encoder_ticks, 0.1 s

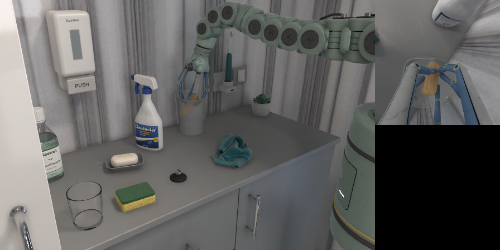R joints 46 31 -7 -5 7 30 29, 659 -384 136, 31 -3 -95, 47 -86 18, 29, tips 0 -11 191, 11 -3 192, 7 9 192, -23 32 194, -39 -13 194. Torso joints 238. Camera 354 778 535, 23 -89 -39, -97 -25 0
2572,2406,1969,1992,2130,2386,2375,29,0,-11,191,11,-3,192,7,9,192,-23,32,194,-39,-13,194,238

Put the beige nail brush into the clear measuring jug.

2566,2406,1973,1991,2131,2387,2374,14,0,-10,191,11,-3,192,7,9,192,-17,22,192,-27,-8,192,238
